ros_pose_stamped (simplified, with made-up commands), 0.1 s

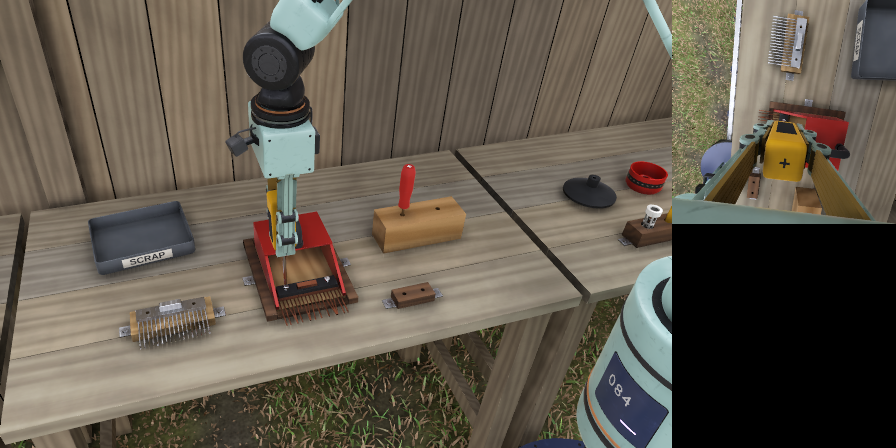R 628 -397 167, 1 -1 -100, 0 -100 1, 41. Base. Camera 807 396 825, -26 -74 -61, -95 31 3
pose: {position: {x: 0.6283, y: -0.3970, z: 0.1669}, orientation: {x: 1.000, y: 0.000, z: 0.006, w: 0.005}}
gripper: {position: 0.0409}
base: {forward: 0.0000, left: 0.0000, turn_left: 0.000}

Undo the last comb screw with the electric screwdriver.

pose: {position: {x: 0.6262, y: -0.3964, z: 0.1579}, orientation: {x: 1.000, y: 0.000, z: 0.005, w: 0.004}}
gripper: {position: 0.0312}
base: {forward: 0.0001, left: 0.0000, turn_left: 0.000}
